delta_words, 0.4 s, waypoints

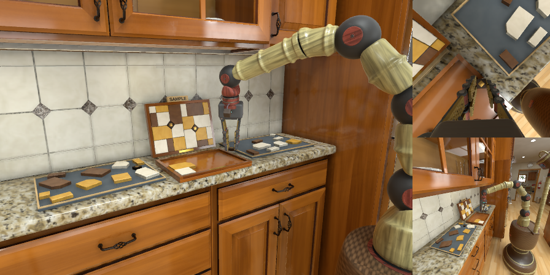R 98 288 1072, 4 98 20, 98 0 -21, 24. Base. Camera 351, 0 23 97, 100 2 0

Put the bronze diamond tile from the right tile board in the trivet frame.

R left 53 down 3 near 52 tipnear 1 cw 2 close 5 B500500500
